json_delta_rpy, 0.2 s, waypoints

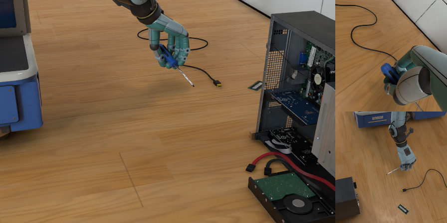R 109 635 65, 0 0 -100, -34 94 0, 0, tips 19 53 144, 26 65 148, 5 60 147, -14 66 143, -33 71 131. Camera 1283 236 573, -83 29 -47, 32 95 3

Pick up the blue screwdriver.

{"arm": {"position": {"x": 0.0, "y": -0.3, "z": 12.6}, "rotation": {"roll": 0.0, "pitch": -0.2, "yaw": 0.3}, "thumb": {"thumb_x": 2.0, "thumb_y": 16.3, "thumb_z": -7.5}, "index": {"index_x": -1.3, "index_y": -13.6, "index_z": -5.2}, "middle": {"middle_x": 0.2, "middle_y": -1.6, "middle_z": -1.0}, "ring": {"ring_x": 0.1, "ring_y": -1.1, "ring_z": -0.4}, "little": {"little_x": 1.1, "little_y": -1.8, "little_z": -0.6}}}
